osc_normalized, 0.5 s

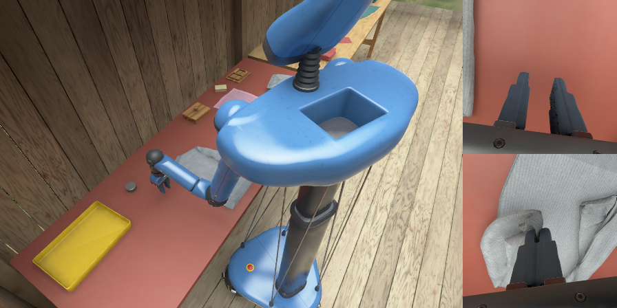R 385 46 932, 11 19 -98, -80 60 3, 3. L 424 428 892, 0 0 -100, -44 90 0, 27. Base. Camera -513 572 2055, 60 -34 -73, -52 -85 -3

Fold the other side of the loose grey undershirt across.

[-0.200, 0.288, -0.239, -0.008, 0.056, 0.353, 1.00, 0.000, 0.000, 0.000, 0.000, 0.000, 0.000, 0.44, 0.000, 0.000, 0.000]
